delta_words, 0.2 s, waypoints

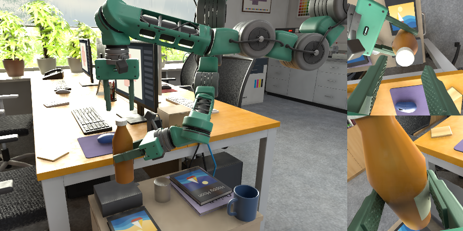R -160 338 706, -93 36 12, 13 0 99, 58. L -150 198 704, 0 100 0, -100 0 -8, 52. Base. Camera 1193, 0 29 96, 100 0 0

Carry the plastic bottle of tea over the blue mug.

R left 1 up 1 tipaway 0 close 10 L right 0 B500500500
